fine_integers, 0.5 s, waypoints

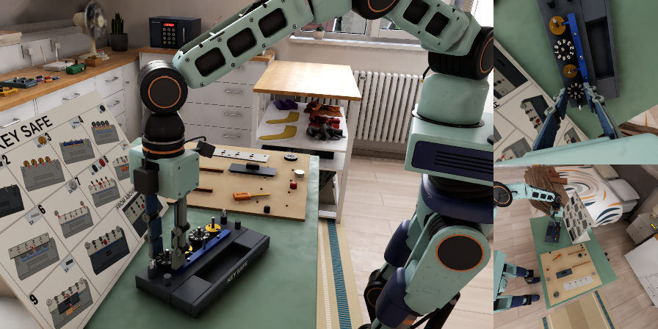R 449 501 60, 1 0 -100, -99 16 -1, 38. Base. Camera 120 995 476, 33 -86 -40, -92 -38 5
44922,50077,5956,-20331,23887,-42,3754,0,0,0

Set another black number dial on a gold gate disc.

45113,49736,8049,-20378,23838,-42,4517,4,0,0
